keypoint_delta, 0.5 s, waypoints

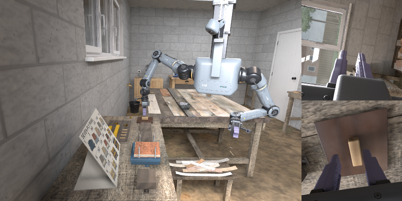R -46 522 1611, 0 100 1, 0 -1 100, 42. L 547 458 1042, -39 1 -92, 0 100 1, 20. Base. Camera 597, 1 24 97, 100 -3 0

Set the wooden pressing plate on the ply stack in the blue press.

R503501499500501500500501500 L503500499500500500500500500 B499501501
